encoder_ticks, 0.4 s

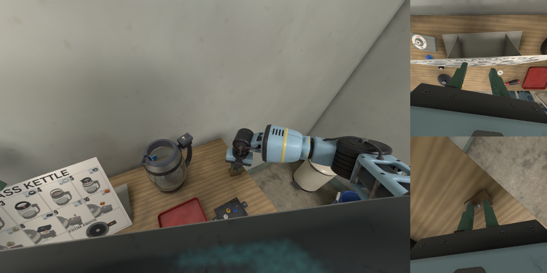R joints 73 38 -91 91 -112 75 -103, 443 -202 32, 0 -1 -100, -34 -94 1, 22. L joints 86 93 -69 112 94 -98 25, 312 515 301, -1 0 -100, 9 -100 0, 48. Torso joints 515. Base. Camera 95 -10 641, 69 -8 -72, -12 -99 0
2874,2475,1010,3089,779,2897,874,22,3025,3112,1262,3325,3118,931,2327,48,515,0,0,2048

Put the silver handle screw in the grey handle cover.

2863,2468,1006,3072,772,2883,869,22,3025,3111,1262,3325,3118,931,2327,48,515,0,0,2048
